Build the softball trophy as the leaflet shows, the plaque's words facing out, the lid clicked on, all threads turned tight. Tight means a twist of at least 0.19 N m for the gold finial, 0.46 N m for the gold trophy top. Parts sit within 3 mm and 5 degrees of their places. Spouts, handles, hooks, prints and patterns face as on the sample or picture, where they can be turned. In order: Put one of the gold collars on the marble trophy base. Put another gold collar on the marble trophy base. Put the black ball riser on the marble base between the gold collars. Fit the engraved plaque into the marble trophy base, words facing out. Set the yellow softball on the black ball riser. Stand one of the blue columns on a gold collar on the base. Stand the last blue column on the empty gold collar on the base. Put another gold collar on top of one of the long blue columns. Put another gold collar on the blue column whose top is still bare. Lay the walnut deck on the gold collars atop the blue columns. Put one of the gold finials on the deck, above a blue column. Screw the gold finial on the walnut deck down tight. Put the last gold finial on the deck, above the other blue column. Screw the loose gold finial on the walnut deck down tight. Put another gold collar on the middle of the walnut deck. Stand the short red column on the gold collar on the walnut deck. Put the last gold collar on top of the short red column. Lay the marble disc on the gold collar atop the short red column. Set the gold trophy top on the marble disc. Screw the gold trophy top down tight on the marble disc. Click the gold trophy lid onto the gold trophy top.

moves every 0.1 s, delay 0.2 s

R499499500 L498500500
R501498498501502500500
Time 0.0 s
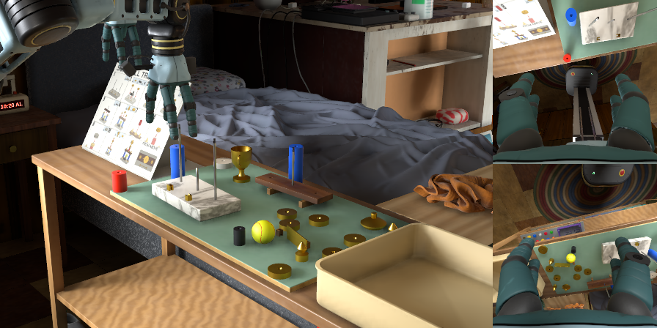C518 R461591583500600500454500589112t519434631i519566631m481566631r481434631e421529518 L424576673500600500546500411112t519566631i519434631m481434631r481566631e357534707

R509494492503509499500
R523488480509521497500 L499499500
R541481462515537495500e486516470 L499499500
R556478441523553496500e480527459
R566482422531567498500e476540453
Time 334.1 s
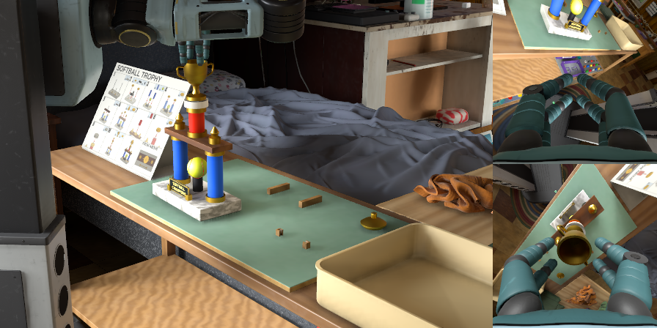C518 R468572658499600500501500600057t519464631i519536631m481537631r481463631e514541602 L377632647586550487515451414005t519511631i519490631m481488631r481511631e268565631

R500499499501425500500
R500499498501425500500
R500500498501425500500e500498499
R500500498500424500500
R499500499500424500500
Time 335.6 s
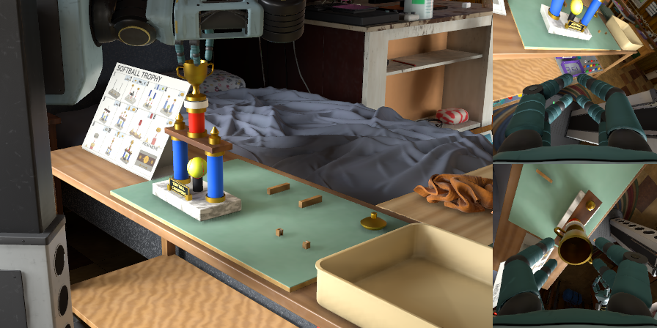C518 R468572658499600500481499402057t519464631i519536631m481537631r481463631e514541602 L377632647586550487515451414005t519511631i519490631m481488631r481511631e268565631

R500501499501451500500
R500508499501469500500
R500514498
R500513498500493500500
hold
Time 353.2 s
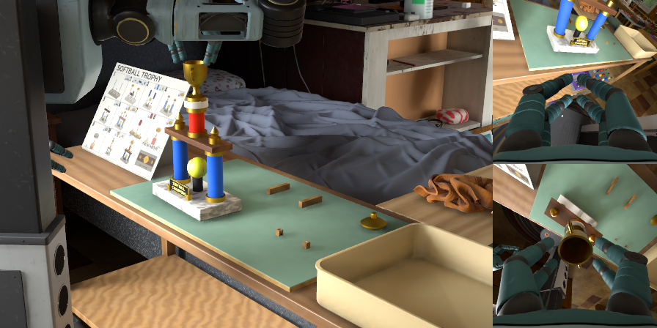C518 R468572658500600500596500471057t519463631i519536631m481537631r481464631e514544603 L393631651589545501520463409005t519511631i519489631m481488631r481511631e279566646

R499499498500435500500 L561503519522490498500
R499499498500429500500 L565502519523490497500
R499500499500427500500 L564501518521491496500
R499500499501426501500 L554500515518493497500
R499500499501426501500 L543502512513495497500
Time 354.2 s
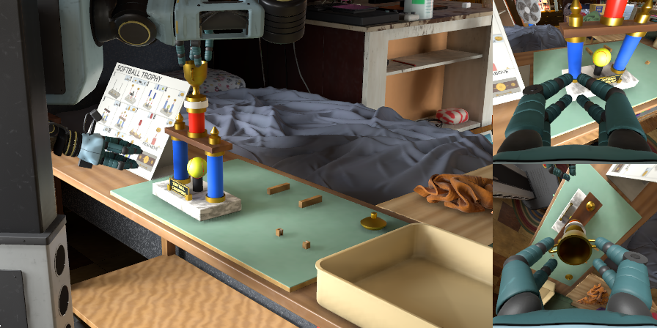C518 R469573658499600500516500599057t519463631i519536631m481537631r481464631e514541601 L431634664589531533534500406005t519511631i519489631m481488631r481511631e322573666

R499499499500429500500 L526524509
R499500499501440500500 L515520505
R498502499501455500500 L506516501
R498509498501472500500
R499513498 L499506499
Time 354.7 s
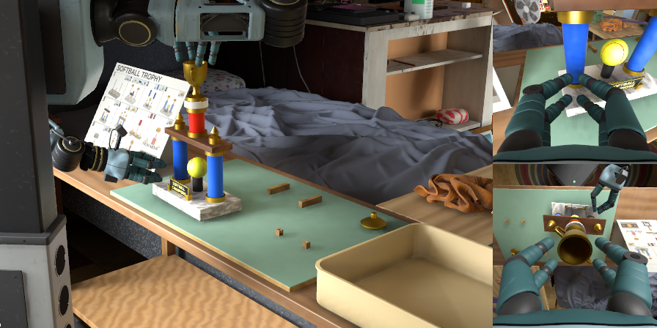C518 R469573658499600500429499571057t519463631i519536631m481537631r481464631e514543602 L443644669589531533535501406005t519511631i519489631m481488631r481511631e335581661

R499512499
R500507499500498500500
hold
hold
R499500500 Lm500501500r500501501
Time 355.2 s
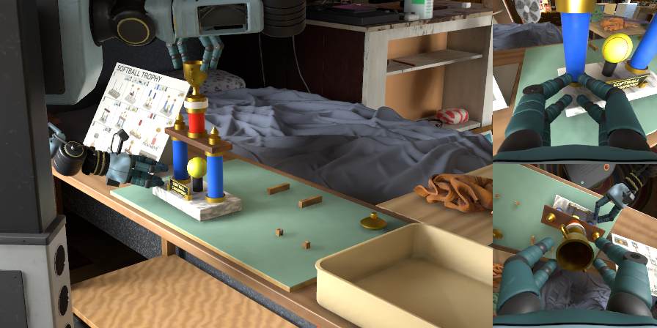C518 R468576658499600500414499552057t519463631i519536631m481537631r481464631e514538599 L444646669589530534535501406005t519511631i519489631m481488631r481510631e336582660

hold
Lr500502501
Lm500502499
Rt500505500i500495500m500495500r500505500
hold
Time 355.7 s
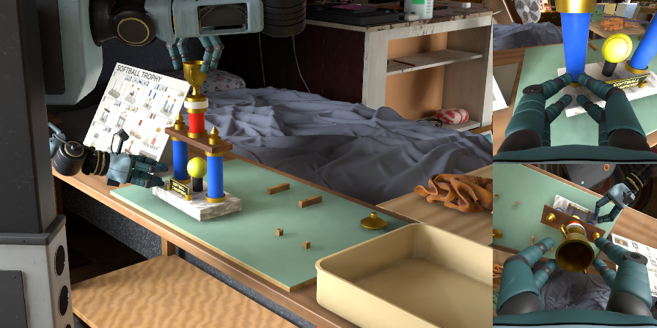C518 R469576658499600500414499552057t519463631i519536631m481537631r481464631e514538599 L444646669589531534535501406005t519511631i519489631m481488631r481510631e336582660

Rt500505500i500495500m500495500r500505500
Rt500505500i500495500m500495500r500505500
Rt500505500i500495500m500495500r500505500 Lr500503501
Rt500505500i500495500m500495500r500505500 Lm500503499
Rt500505500i500495500m500495500r500505500
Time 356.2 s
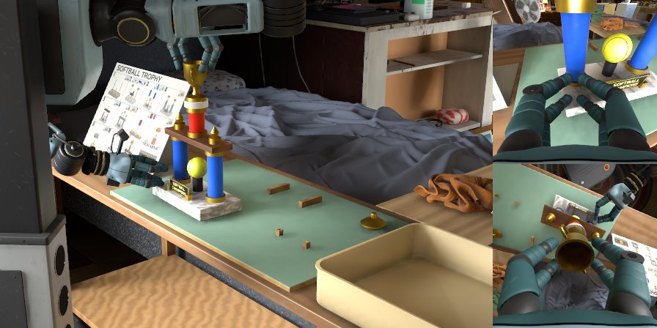C518 R469576658499600500414499552045t519470631i519531631m481531631r481470631e514538599 L444646669589531533535501406005t519511631i519489631m481488631r481510631e336582660

Rt499500500i500495500m500499500r500505500 L499503499
Rt500509497i500485496m500486496r500514496
Rt500522492i500467486m500466486r500533486
Rt500534485i500453472m500453473r500547472
Rt499533484i500453471m500453472r500547471
R499499499500506500500t499532485
R499499499500524500500 Lr500504501
R499498499499543500500 Lm500503499r500504502
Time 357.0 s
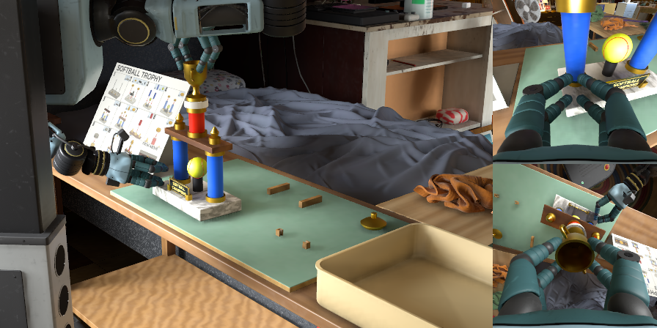C518 R469577658499600500414499551034t520475630i519525631m481526630r481475631e514538599 L444646669589531534535501406005t519511631i519489631m481488631r481511631e336582660

R499498499499558500500
R499498499499565500500
R499498499499567500500 Lm500504499
R499498499499568500500
R499498499499568500500
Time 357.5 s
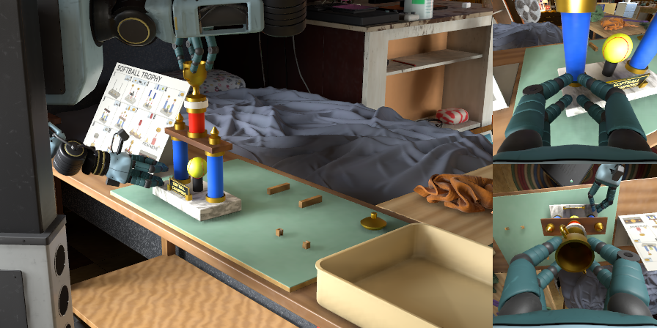C518 R469577658499600500450499587033t520475630i519525631m481526630r481475631e514538599 L444646669589531534535501406005t519511631i519489631m481488631r481511631e336582660

R499498499499569500500 Lm500504499
R499498499499569500500
R499498499499563500500 Lr500504502
R499498499499545500500
hold
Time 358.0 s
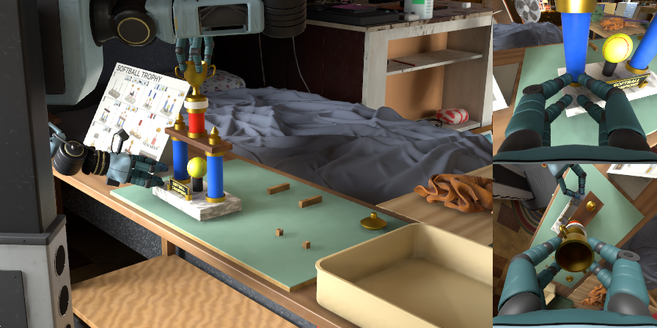C518 R469577658499600501535500594033t520475630i519525631m481526630r481475631e514539599 L444646669589531534535501406005t519511631i519489631m481489631r481511631e335582660

R499498499500512501500
hold
Lr500505502
hold
hold
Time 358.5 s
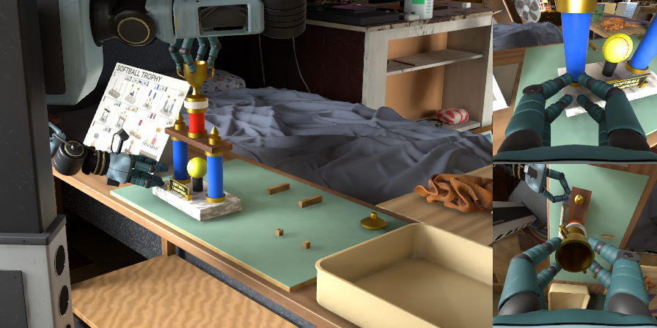C518 R469577658500600501568500573033t520475630i519525631m481526630r481475631e514539599 L444646669589531534535501406005t519511631i519489631m481489631r481511631e335582660

R499498500499520501500
R499498500499540501500
R499498500499556501500
R499498499499561500500
R499498499500547500500 Lm500504498
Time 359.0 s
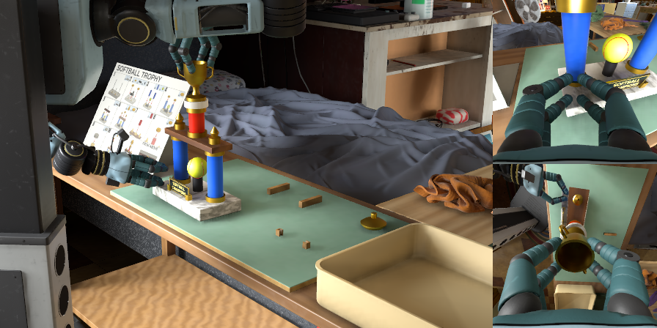C518 R469577658500600500577500564033t520475630i519525631m481526630r481475631e514539599 L444646669589531534535501406005t519511631i519489631m481489631r481511631e335582660

R499498500500530501500
R500498500500515501500
hold
hold
Lm500501500r500506502
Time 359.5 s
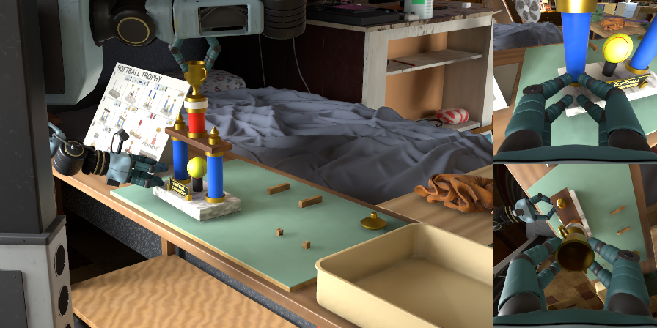C518 R469577658500600500599500516034t520475630i519525631m481526630r481476631e514539600 L444646669589531534535500406005t519511631i519489631m481491630r481510631e336582660

Rt499524490i501463481m501462481r501537481 Lm500499501
Rt500509498i500486496m500486496r500514496 Lm500498501
Rt500499500i500501500m500501500r500499500 Lm500497501
Rt500497500i500503500m500503500r500497500
Rt500496500i500505500m500504500r500496500 Lm500497501
Rt499491500i500512500m500509500r500489500 Lm500497501r500507502
Rt499490500i500513500m500509500r500487499 Lm500497501
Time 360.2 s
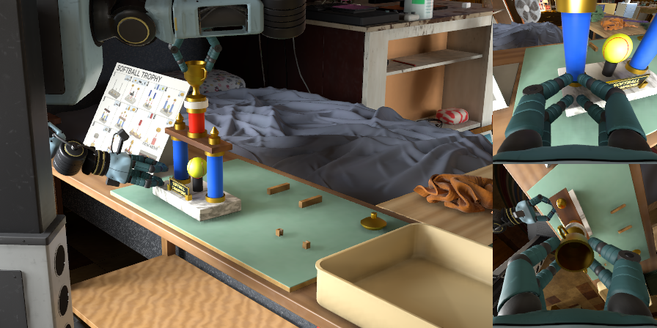C518 R469577658500600500599500514039t520471630i519526631m481529631r481473631e514539600 L444646669589531534535500406005t519511631i519489631m481491631r481510631e336582660

Rt499494501i500510500m500506500r500488499 Lm500496501
R499500499t500499501i500503500r500496500
Ri500499500r500501500
R499498498t500501500 L499502499r500508502
R499490499 L498496499
R499480499e500519516 L497490499m500496502
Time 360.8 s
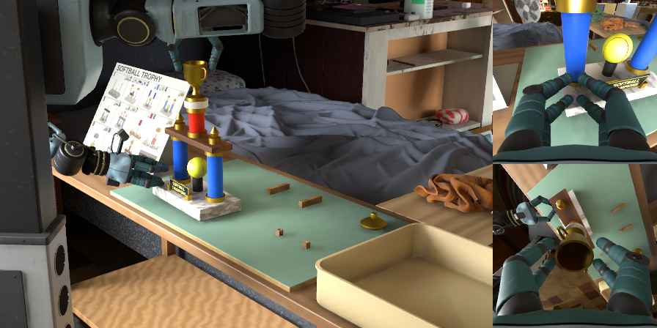C518 R469576658499600500599501512059t519463631i519538631m481537631r481461631e514539599 L444646669589531534535500406005t519511631i519489631m481490630r481510631e336582660

R501471499500499500500e499520519 L493487500m500496502
R502465497e499511518 L488486500m500500501r500499500
R504463496500497499500e499497512 L483488500m500502499r500495499e490494506
R510467494500494499500e500487499 L473490501r500494499e478489508
R519475491500490499500e501479481 L465491501r500496499
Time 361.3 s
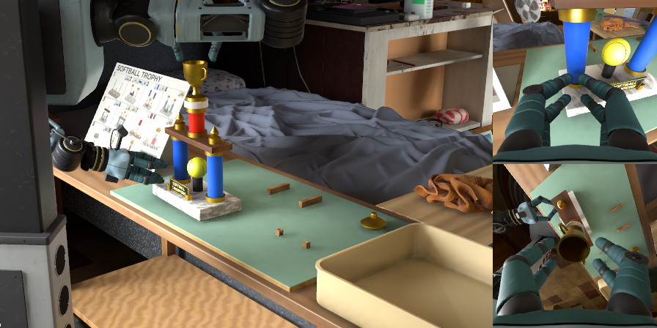C518 R469569658499600500599501512058t519463631i519537631m481537631r481462631e514544604 L443644669589531533535500406005t519511631i519489631m481486632r481517633e334580662

R531493487500485500500e499467453 L464492502
R540511483500481500500 L469493501
R548527481500478500500 L480495500
R552537479500476500500 L489497499
R555542478501475499500
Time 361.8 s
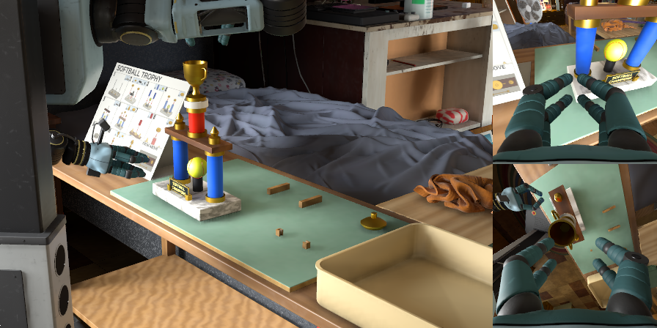C518 R477562656499600500597501526058t519463631i519537631m481537631r481462631e514535594 L432640670589532533535500406005t519511631i519489631m481489631r481512631e324576665

R555544478501474499500
R555545478501474499500
R555545478500473499500
R555545478500473499500
R555545478500473499500
